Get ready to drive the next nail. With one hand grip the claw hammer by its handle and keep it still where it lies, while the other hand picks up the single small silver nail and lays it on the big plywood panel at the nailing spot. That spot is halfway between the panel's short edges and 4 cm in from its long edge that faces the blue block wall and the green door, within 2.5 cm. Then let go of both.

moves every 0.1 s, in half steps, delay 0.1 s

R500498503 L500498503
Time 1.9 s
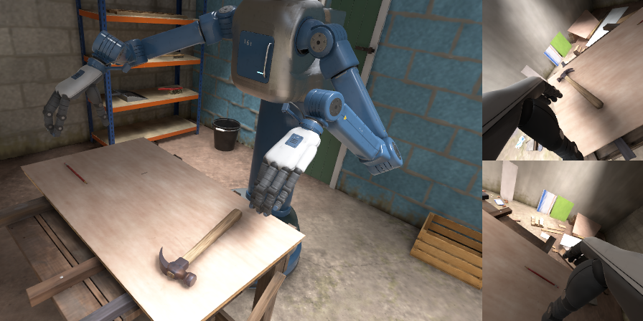C527 R384612497501600500433500426137t521485675i530648677m506649678r482650673l460647646e388572629 L542620436500600501567500574136t521515675i530352677m506351678r482350673l460353646e646613507

Ri499500500m500497500
Ri497500500m500473498r500485502l500497502
Ri494500500m501438479r501441491l502469509
Ri493500499m502425446r502417458l509424494 L500496503
Rm503448440r503433425l510416454
Rm502479459r502471437l506449436
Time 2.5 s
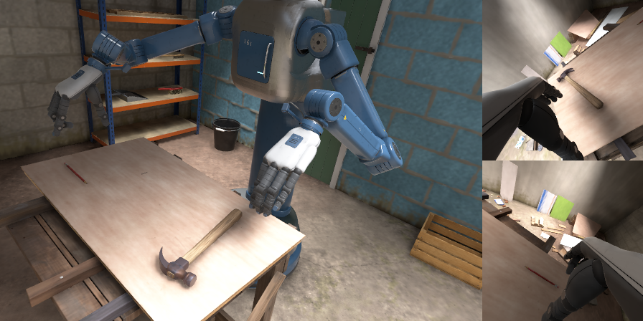C527 R384612497501600500433501426109t521484675i524647677m507582652r483585659l464605654e388572629 L542620436500600501567499574136t521515675i530352677m506351678r482350673l460353646e646613507

Rm501496485l501487453
Rm500499491r501500493l500501482
Ri500501500r500501497l501501493
R503498502500496500500t500503501i500498500l501501495 L499498502500502500500t500497501i500503501m500504500r500504500l500503501
R509498504500492500500t500507501i500494500 L494498501497508500500t500493501i500507501m500507500r500507500l500505503
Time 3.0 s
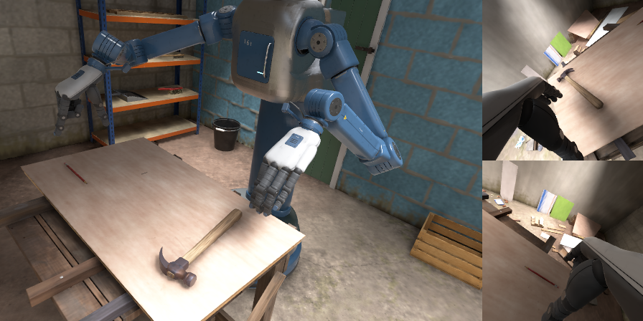C527 R384612497501600500433501426097t521484675i522643678m509562607r486557595l469554588e388572629 L542620436500600501567499574136t521515675i530352677m506351678r482350673l460353646e646613507

R521498506500480500500t500510501i500492500 L487498500496516499500t500490501i500510501m500510500r500510500l500507504
R532500507500468500500t500510501i500491500 L482496501496526499500t500490500i500510500m500510500r500510500
R544500505500460500500t500510500i500491500 L473496500496532499500t500490500i500509500m500510500r500510500l501506503
R554502505498458499500t500510500i500490500 L468498499494534501500t500490500i500509500m500510500r500510500l501506503
R558504506498458499500t500510500i500490500 L466500499493534500500t500490500i500510500m500511500r500510500l500508503
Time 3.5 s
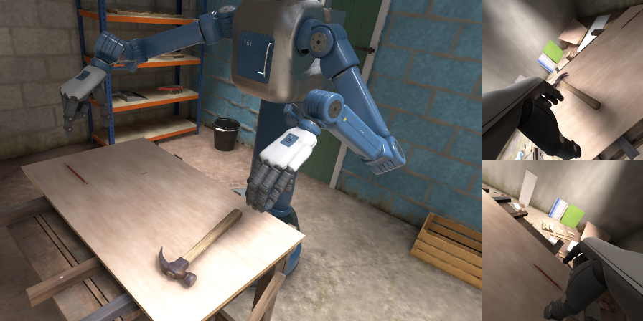C527 R390612497500600501449501414077t522498677i522631678m509562606r486557594l470555585e387571632 L539620435501600498578501562115t522501677i530366678m506365678r482365673l460362650e647610503

R557506507498458499500t499510500i499489500 L466500499493534500500t500490500i500510500m500511500r500511500l500508503
R558506506500458497500t500511500i500489500 L466500499494534501500t500489500i500510500m500511500r500511500l500507502
R558508506500458497500t500510500i500490494 L466502499494534501500t500489500i500510500m500510500r500511500l500508501
R558510506500458497500t500509499i500490488 L467502498494534501500t500490500i500510500m500505500r500505500l500509501
R555512506498458499500t500509494i501491483e500498497 L466504499494534501500t500497500i500504500m500505500r500505500
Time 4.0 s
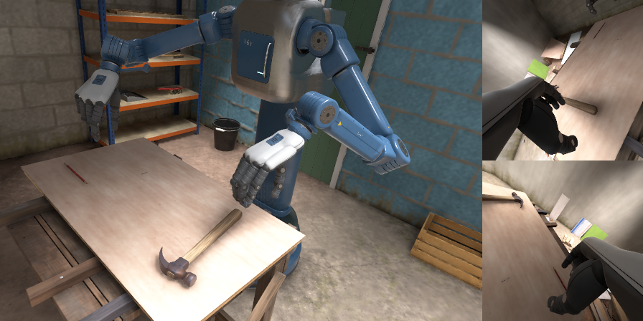C527 R403614498500600500480500402054t521513677i522614678m509562606r486557594l470555585e387572635 L531621435500600493592502539084t522486677i530381678m506381678r482381673l461374655e645606496

R555516506498458499500t500510486i502491485 L467504498494534501500t500498500i500503500m500504500r500504500l500505500
R556518505500458497500t501508483i502491491 L467504498494534501500i500502500m500501500l500505500
R556520505500458497500t500503491i501497497 L467506498494532501500t500492499i500506499m500501499
R554522505501458498500t501503491i500497499 L467508498494532501500t500498500i500501500m500501500l500501500
R551526505501458498500t501505495i500498500 L468510499494534501500t500496500i500501500m500503500e466502479
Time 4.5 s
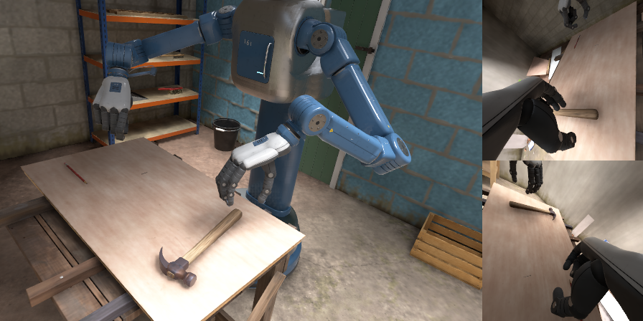C527 R417618498500600500516500401030t522529661i524598657m509562606r486557594l470555585e388573634 L522623433499599489600502510070t522479677i530389678m506387678r482388673l461384655e640602489

R549528504500458497500 L468510499494534501500t500503500i500497500m500501500
R546534505500456497500t501504499 L470514500494534501500t500502500
R542538507501456498500 L471516498494534501500m500499500
R535540506500458500500 L477520498494534501500
R529540504498460499500i500499499 L483522500494532501500
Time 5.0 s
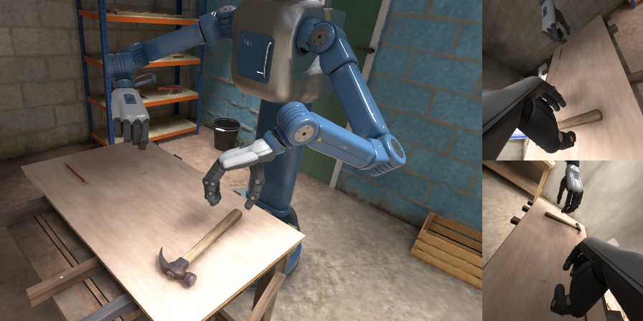C527 R430627499500600500554500416023t524535655i524596657m509562606r486557594l470555585e390576629 L513627432495599484597502477068t521478676i530389678m506389677r482388673l461385655e633602484

R519538504500462497500t500503499i500497499m500500498r500500498l501501498 L489520502494530501500
R510532503501464498500t500502500i500499500m500501500r500499500l501500500 L493516502496528499500
R506522502500472500500t500501500i500499500 L496512502497522500500
R502514501500482500500i500501500m500500501r500500501l500500501 L499508502497514500500
R500506503500492500500 L500502503498508499500
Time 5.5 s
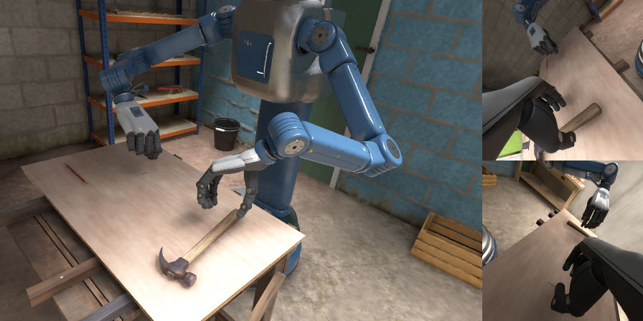C527 R435636499500600499578500438020t524537655i524595656m509562605r486557594l470555584e393579623 L510632432490598482588500452068t521478676i530389678m506389678r482388673l461385655e629601481

hold
L500496503500500500500
R500498503500500500500 L500498503
R500498503
hold
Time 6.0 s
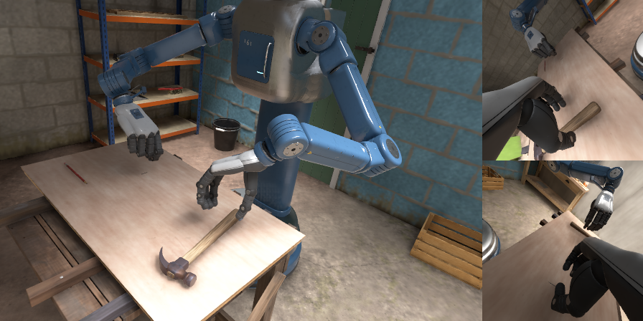C527 R435637499500600499580500441020t524537655i524595656m509562605r486557594l470555585e393580622 L510633432490598482586500449068t521478676i530389678m506389678r482388673l461385655e628601480

hold
R499496504 L499496504
R498496506 L501494506
hold
L500496503
hold
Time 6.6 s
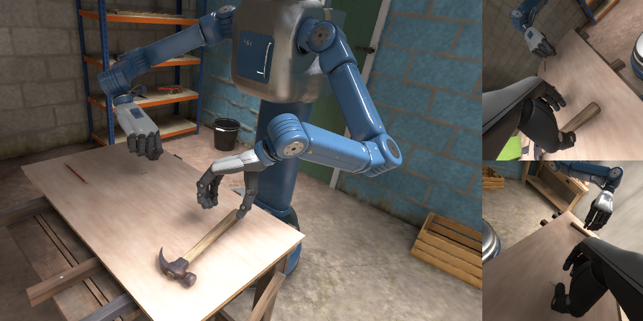C527 R435637499500600500580500441020t524537655i524595656m509562605r486557594l470555585e393579622 L510633432490598482586500450068t521478676i530389678m506389678r482388673l461385655e628601480

hold
R500504497t500502500i500498500 L500506503t500498500i500502500m500502500r500502500l500501500
R499512494t500506500i500495500 L499518504t500495500i500505500m500504500r500505500l500504500
R499524494t501509500i501492500 L499534502m500504500r500505500l500504500
R498532499500500500500t501509500i501495500 L499540502t500496500i500505500m500504500r500505500l500504500
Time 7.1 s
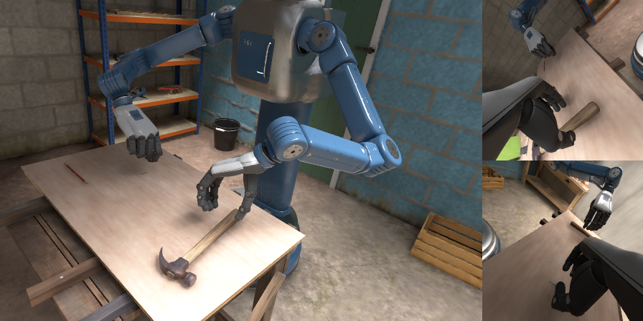C527 R435639498500600500580500441015t524541655i524592656m509561605r486557594l470555585e394580621 L510635432490598482586500450062t522475676i530392678m506392678r482392673l461388655e628601481

R499538502t500501500i500495500 L499540502t500497500i500505500m500504500r500505500l500505500
R500536503t500499500i500496500 L500534503500500500500t500497500i500505500m500504500r500505500
R502532501500500500500t499499500 L500526503t500497500i500504500m500504500r500505500l500505500
R502528501t500503500 L500514503t500496500i500504500m500504500r500505500l500505500
R500524503t500501499i500498499r500500499e505506494 L500504503i500504500m500504500r500505500l500505500
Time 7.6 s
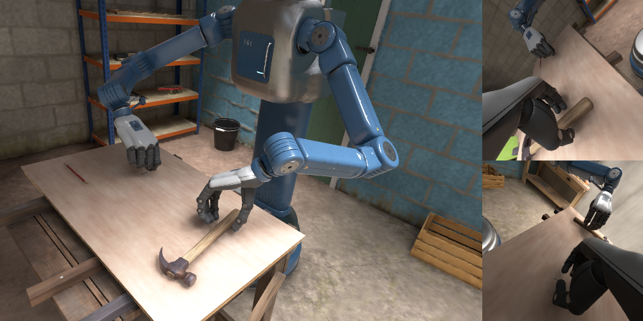C527 R435648498500600500580500441007t524546655i525586657m509561605r486557594l470555585e396584621 L510645432490598483586500449050t522470676i530399678m506398678r482400673l461395655e628604483

R499520504t501503498i501495498m500500497r500500497l501500498 Lt500496500i500504500m500504500r500505500l500505500
R498514503t500499500i500499500m500500501r501500500l501500500 Lt500496500i500504500m500504500r500505500l500505500
R500512503t500502500i500499500m500501500r501500500l501500500 Lt499496500i500504500m500504500r500505500l500505500
R500508503t500500501i500502501m500501502r500500502l500500501 Lt499496500i500504500m500504500r500505500l500505500
R500504503t500501501r499500501 Lt500496500i500505500m500504500r500505500l500505500
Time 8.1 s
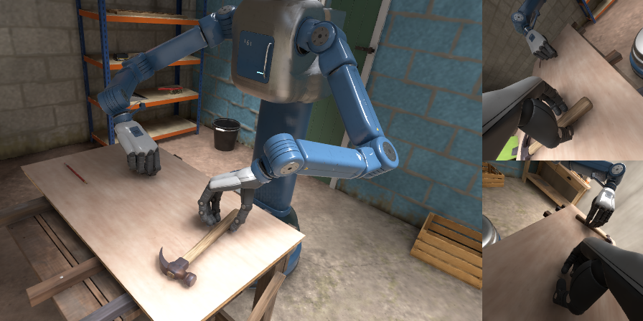C527 R435653498500600500580500441004t525548654i525584656m509562604r487557593l470555584e397585621 L510645432490598482586500449038t521464677i530406678m506405678r482408673l461403655e628604484

Lt500496500i500505500m500504500r500505500l500506500
Lt500495500i500505500m500504500r500505500l501506500
Ri499500501 Lt500495500i500505500m500504500r500505500l501506500
Lt500499500i500499500m500504500r500505500l500506500
Lt500501500i500499500m500504501r500505500l500505500
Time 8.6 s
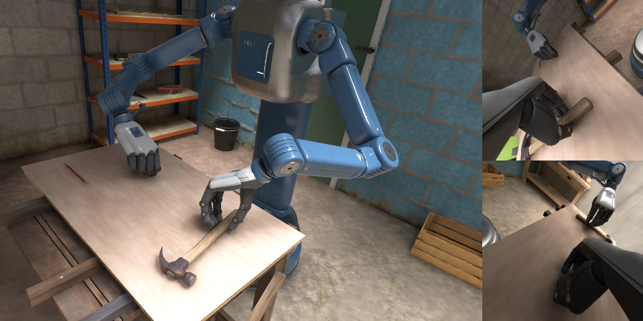C527 R435653498500600500580500441004t525548655i525585656m509562605r486557594l470555584e397585621 L510645432490598482586500449026t521459677i530412678m506411678r482416673l461413655e628604484

R499502502 Lm500504501r500505500l500505500
R499506502i500501501 Lt500496499i500502499m500500499r500499500l500499500
Ri499501501 Lt501489498i500505499m500500499r500497500
Lt501484496i500507498m500501498
Ri499502502 Lt501484496i500508498m500504499
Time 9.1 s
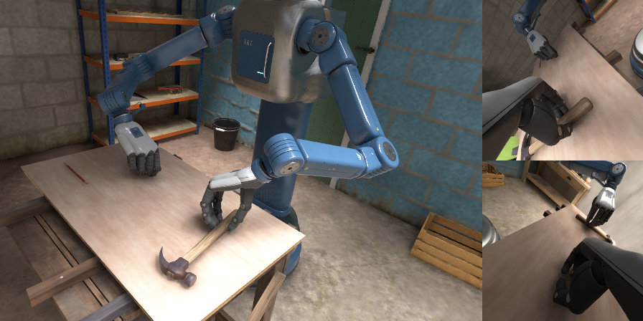C527 R435653498500600500580500441003t525548655i526584656m509562605r486557594l470555584e397586621 L510645432490598482586500449025t521458677i530412678m506413678r482418673l461415655e628604484

Li500509497m500505498
hold
Rt500502500i500500502
Rt500505500i500496501 Li499509498
hold
Rt500504500i500496501
Rt500503500i501496501
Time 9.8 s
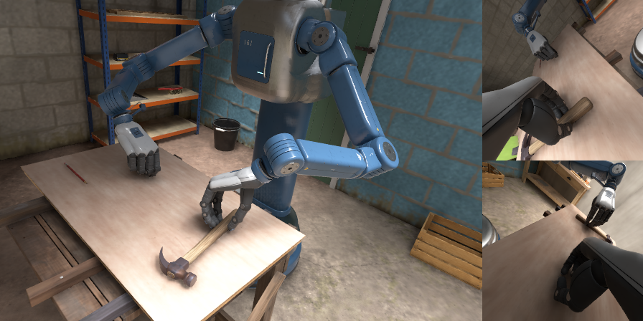C527 R435653498500600500580500441000t525553655i526581656m509562605r486557594l470555584e397586620 L510645432490598482586500450023t521457676i530412678m506413677r482417673l461414655e628605484

Rt500503500
Rt500504500i500496501
Rt500504500i500496501
Rt500499500i500501501
Rt500502498i500498499m500500499r500500498l501500499
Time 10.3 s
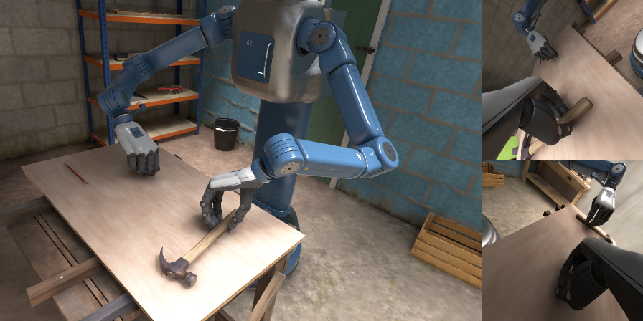C527 R435653498500600500580500441000t525557655i527576656m509562605r486557594l470555584e397586620 L510645432490598482586500450023t521457676i530412678m506413677r482417673l461414655e628604484

Rt500505497i500496498m500499495r500500496l501500496
R499504504t501506497i501495498r500500496
Rm500500495r500500496l501501496
Rm500500495r500500496l501501496
Ri500496499r500501496
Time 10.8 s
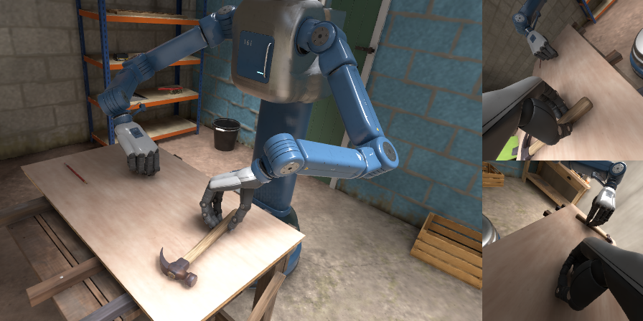C527 R435653498500600500580500441000t525558653i527575655m509562599r486557589l470556580e397586621 L510645432490598482586500450023t521457676i530412678m506413677r482417673l461414655e628604484

Rm500500496r500501496l500501497
Rm500500496r500501496l500501497
Rm500500496r500501496l500501497
R498500503m500501496r500501497l500501497
R498492503r499501497
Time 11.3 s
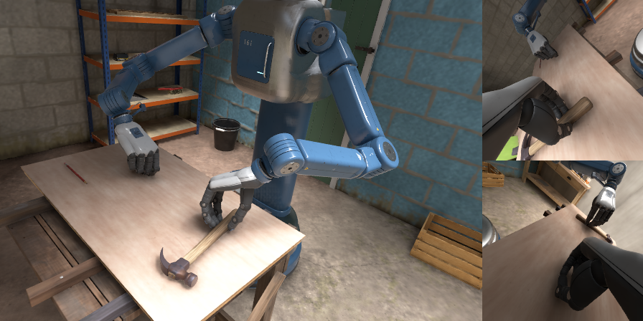C527 R435653498500600500580500441000t525558654i527574655m509562593r486558583l470558575e397586621 L510645432490598482586500450023t521457676i530412678m506413677r482417673l461414655e628604484

R499486502m500502498r499502498l500501498
R500482503m500502498l500501499
R500480503m500501499r500502499
R500480503r500502499
R502480501
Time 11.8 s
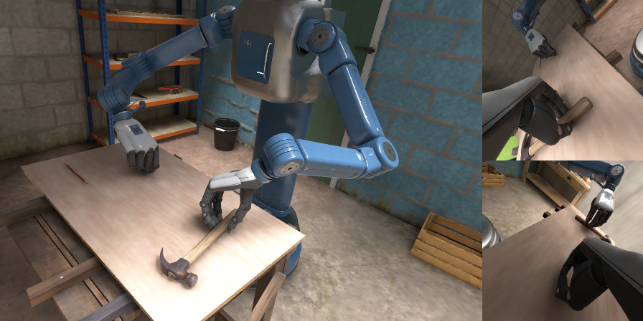C527 R435650498500600500580500441000t525558654i527575656m509564589r486560580l469559572e396585621 L510645432490598482586500450023t521457676i530412678m506414677r482417673l461414655e628604484

R502480501
R499484502
R499490502t500501500i500500501m500500499
Rt500501500i500501500m500499502r500499502l501499502
Rt500500499m500499505r500498504l501498503
